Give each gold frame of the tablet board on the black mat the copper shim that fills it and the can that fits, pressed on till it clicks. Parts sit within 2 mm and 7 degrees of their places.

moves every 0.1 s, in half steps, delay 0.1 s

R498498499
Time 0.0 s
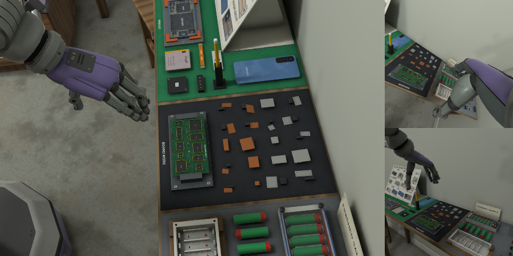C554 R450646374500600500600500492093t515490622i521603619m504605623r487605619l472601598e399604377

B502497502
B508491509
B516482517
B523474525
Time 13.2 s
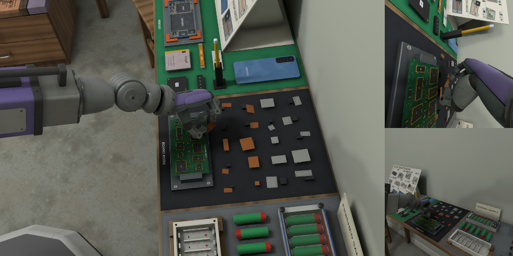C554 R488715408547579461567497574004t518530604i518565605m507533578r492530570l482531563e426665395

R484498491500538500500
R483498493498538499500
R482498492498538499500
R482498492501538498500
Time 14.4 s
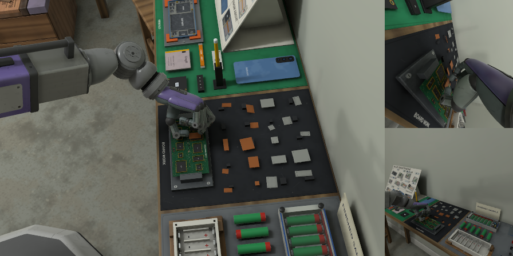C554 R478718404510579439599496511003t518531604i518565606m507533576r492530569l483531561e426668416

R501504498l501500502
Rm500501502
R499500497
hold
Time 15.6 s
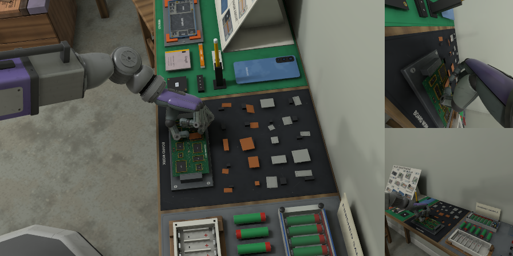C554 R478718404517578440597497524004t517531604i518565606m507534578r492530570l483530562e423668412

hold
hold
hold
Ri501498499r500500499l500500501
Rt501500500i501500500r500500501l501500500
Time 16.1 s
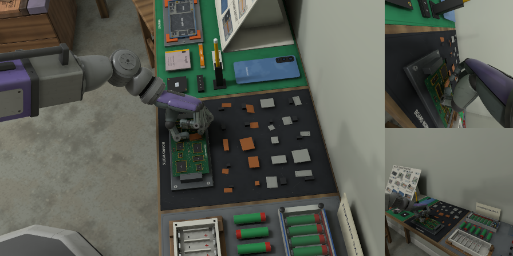C554 R478719404517579441597496524004t517531604i518565606m507534578r492530570l483530562e423669412

Rt500499500i500501500r499500500l501500500
Rr500500499l501500500
Rt500498500i499502500m500500501r500500501l500500501
Rm500501505r500501503l500501504
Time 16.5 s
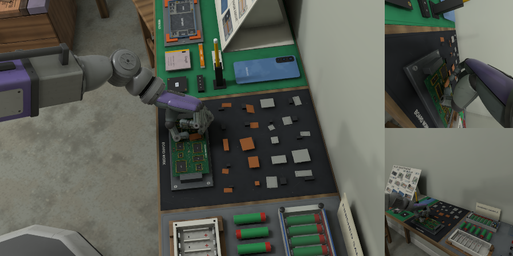C554 R478719404517579441597496524005t518530604i518566606m507534578r492529570l483530562e423669412

R501496498505504504500m500502506l500501505
R501490498513514512500m500501505r500501503l500501505
R497490501516518516500m500501503r500501503l500501505
R492494506517516514500m500501503r500501503l500501502
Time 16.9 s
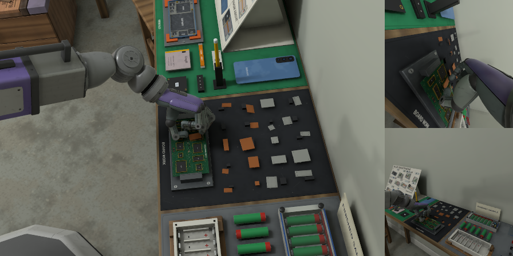C554 R478718404507584446599502516008t518528604i518567606m507535585r492531575l482531568e427665412

R487498508515516511500i500500499l500501502
R484498510513514511500r500500501l500501502
R487500507510510507500
R494504500505506504500
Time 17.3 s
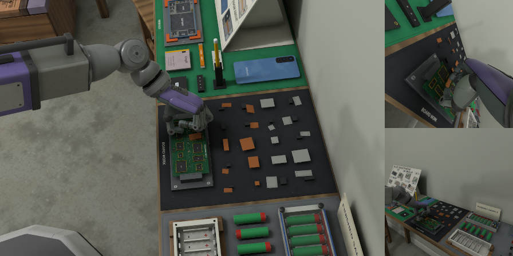C554 R475718407497588453599508507008t518528604i518567605m507536587r492531578l482532570e428662413

R497504497
R499502496
R500500494
R500498492
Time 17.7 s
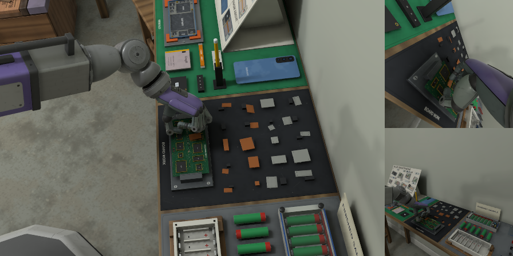C554 R474719406495589454599508506008t518528604i518567605m507536587r492531578l482532570e429663412

R497496491
R492492493
R482492492
R471496485
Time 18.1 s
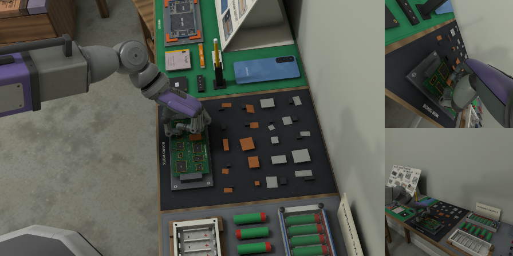C554 R472718405495589454599508506008t518528604i518567605m507536587r492531578l482532570e427662411

R472500483
R488504490
R503504499
R508502500
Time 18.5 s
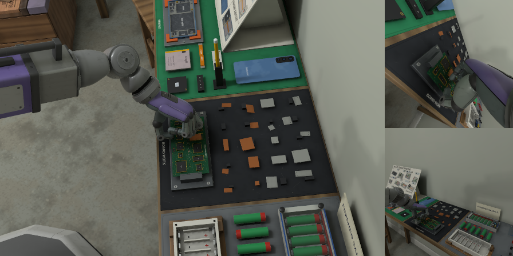C554 R469719403495589454599508506008t518528604i518567605m507536587r492531578l482532570e423662409

R508500500
R506498500
R504498499
hold
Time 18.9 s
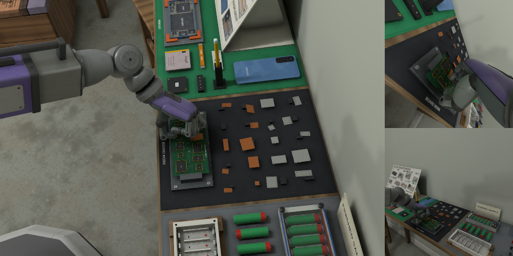C554 R471719403495589454599508506008t518528604i518567605m507536587r492531578l482532570e425662410

hold
hold
R501492498t500501500i500499500
R503486497t500504499i500497499m500499498r500499498l501500499
R513482493496498499500t500506498i501494498m500498496r500499496l502499496
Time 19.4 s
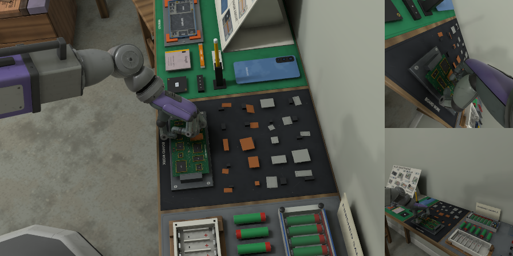C554 R471718403495589454599508506007t518529604i518567605m507536587r492531578l482532570e426661409

R525484487493498496500t500499501i500500501m499500501r499500500l500500501
R554490475492498493500r500500502l500501502
R581494462492498491500
R597496459490496491500m500501501
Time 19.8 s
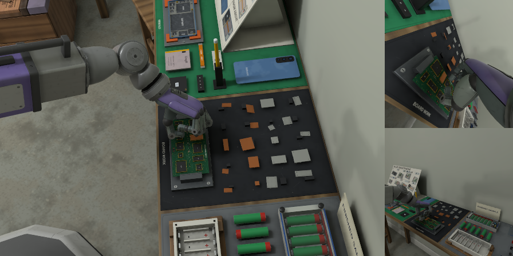C554 R477716401498587451600506506005t518530604i518565605m506535586r491531578l482532570e430661409

R597498459488496490500
R595500458488498490500
R592502460490498491500
R575504467490496491500
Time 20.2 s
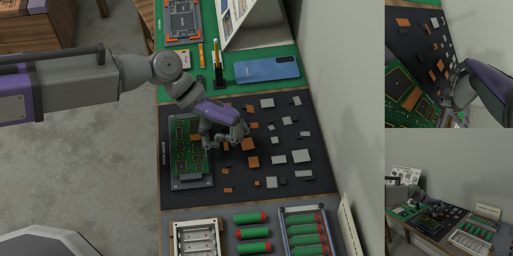C554 R501715391504582443600500508007t518529604i518566605m506536587r492531579l482532570e451665404

R551506476490496491500
R524506489494498494500
R508506496
hold
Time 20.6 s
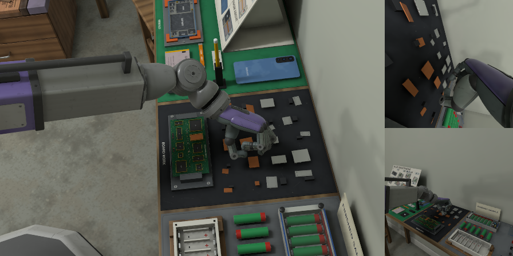C554 R510717387509579439599496510007t518529604i518566605m506536587r492531579l482533570e456668403

hold
hold
R499510497
R499522497
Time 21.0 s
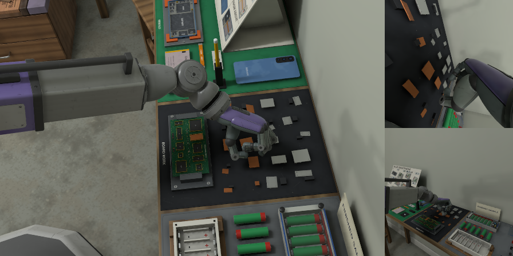C554 R510717387509579439599496510007t518529604i518566605m506536587r492531579l482533570e456669403

R498526499
R498520499
R498514499
R499510497
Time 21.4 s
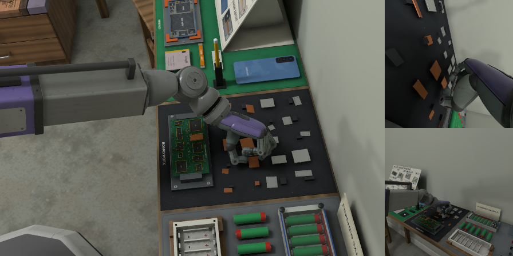C554 R510723387509579439599496510007t518529604i518566605m506536587r492531579l482533570e456674403

hold
hold
hold
R500498500t499504500i500496499
Rt500505500i501495499
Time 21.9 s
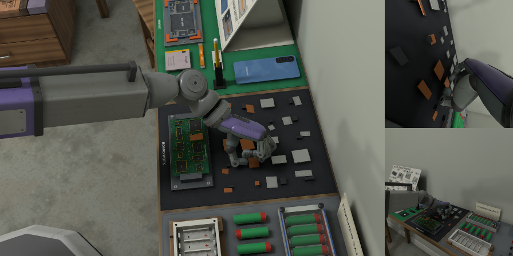C554 R510724387509579439599496510007t518529604i518566605m506536587r492531579l482533570e456674403

Ri501495499
Rt500503500i501495499
Rt500498499i500499499
Rt500501498i500497498m500499497r500500497l501499498
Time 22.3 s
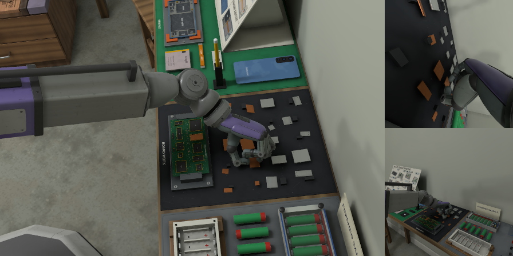C554 R510724387509579439599496510001t517533605i519562605m506536587r492531579l482533570e456674403

Rm500498496r500499496l501499496
R499496497t500503499m500498496r500499496
R499494497t500502499m500498496r500499496l501499496
R499492497m500499496r500499496l501500497
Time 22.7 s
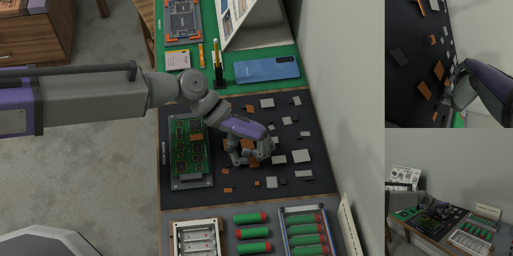C554 R510724387509579439599496510001t518532604i518562604m506535584r492530575l482531567e456674403

R496482499i501496499r500499496
R492468498m500500497r500500497
R480462498
R461464496
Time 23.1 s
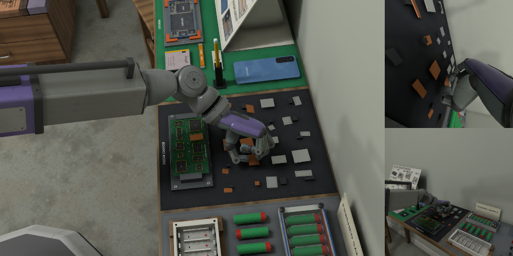C554 R509719387509579439599496510000t518533604i519562605m506534579r492530571l483531563e454669403

R440476496
R420488494
R412496493
R408498492
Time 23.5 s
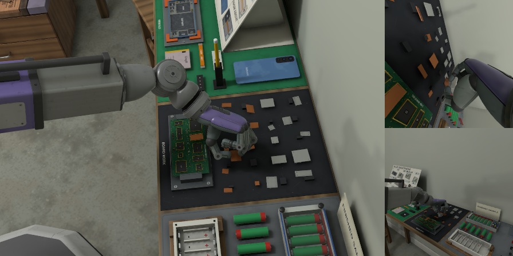C554 R495715386510579439599496510000t518533604i519562605m506534578r492530571l483531563e439666401

R408500494
R408504494
R420506494
R440508496i501496497r500500498
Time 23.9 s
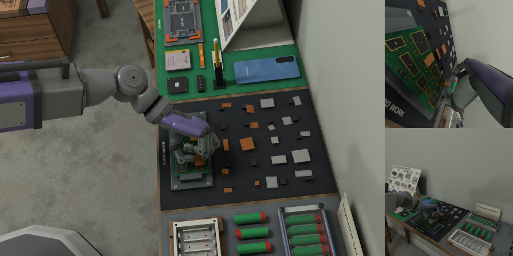C554 R476715385510579439599495510000t518533604i519562605m506534578r492530571l483531563e421666399

R463512497i501495497m500499499r500500497l501500499
R486512498i500496497
R496512499499500502500t500501499i500496498
R501508498r499500499l500500501
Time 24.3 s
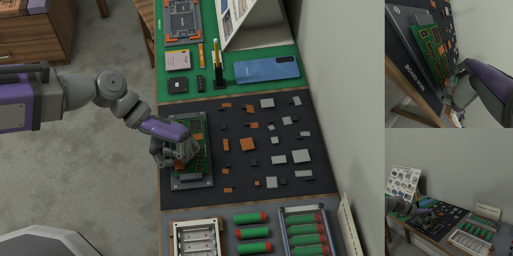C554 R469718384510579439599496510000t518533604i518562605m506533577r492530570l483531562e417668399

R501504498m500501501
Rl500500502
hold
hold
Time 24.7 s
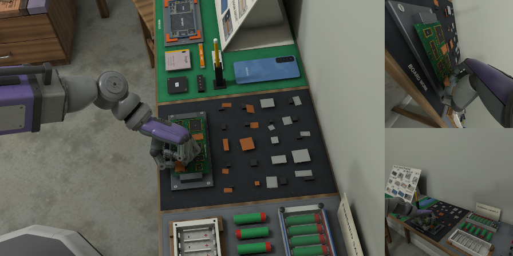C554 R470719384509579439599496510000t518533604i518562605m506534578r492530570l482531563e417668399

Ri501498499r500500499l501500500
Rt500499500i500499500r500500499l500500499
Ri500501500r500500499
Rr500500499
Rt500498500i499503500m500500502r500500502l500500502
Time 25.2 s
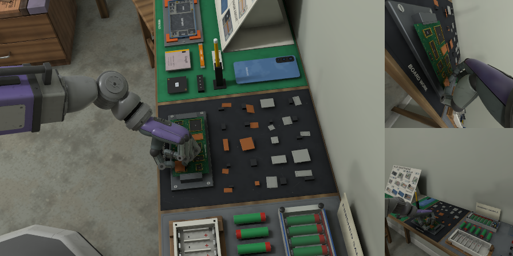C554 R470719384509579439599496510001t518532604i519562605m506534578r492530570l482531562e417668399

Rt500499500m500501505r500500504l501500505
R501496498505502504500m500501505r500501506l500501504
R501492498513504511500m500501504r500501503l500502504
R494492506522504517500m500501503r500501503l500501502
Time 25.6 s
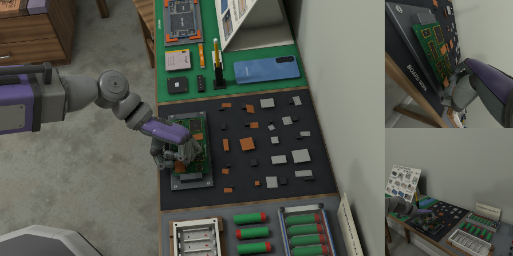C554 R470718385506581442600499509004t518531604i518565605m506535583r492530575l482532566e418666398

R485494522526506519500m500501503r500501503l500500504
R481498528522506515500l500500502
R489504515m500501502l500500503
R498506499
